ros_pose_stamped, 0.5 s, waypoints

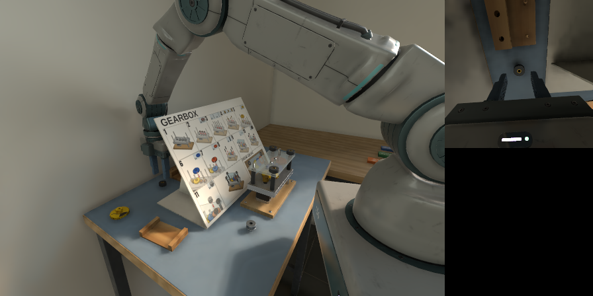R 629 -218 902, 0 1 -100, -94 34 0, 44. Base. Camera 273 321 1231, 24 -90 -37, -97 -25 -1
pose: {position: {x: 0.6286, y: -0.2183, z: 0.9021}, orientation: {x: -0.574, y: 0.819, z: 0.003, w: 0.001}}
gripper: {position: 0.0441}
base: {forward: 0.0000, left: 0.0000, turn_left: 0.000}

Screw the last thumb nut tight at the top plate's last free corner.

pose: {position: {x: 0.6276, y: -0.2174, z: 0.8665}, orientation: {x: -0.575, y: 0.818, z: 0.002, w: 0.002}}
base: {forward: -0.0001, left: 0.0000, turn_left: 0.000}
